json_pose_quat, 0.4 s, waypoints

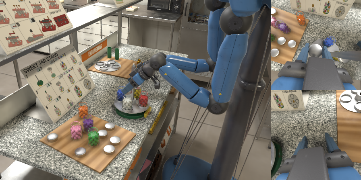R 506 -216 915, 77 0 -64, 0 -100 0, 62. L 490 108 1015, 63 -16 -76, -26 -97 -1, 47. Base. Camera 359 1175 1623, 7 -87 -50, -99 -11 4
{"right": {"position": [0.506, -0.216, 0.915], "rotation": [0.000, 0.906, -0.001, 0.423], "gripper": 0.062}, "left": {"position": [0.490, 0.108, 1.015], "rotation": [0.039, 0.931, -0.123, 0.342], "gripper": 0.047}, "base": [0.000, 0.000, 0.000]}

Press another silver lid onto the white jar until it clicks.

{"left": {"position": [0.489, 0.105, 1.007], "rotation": [0.041, 0.931, -0.123, 0.342], "gripper": 0.037}}
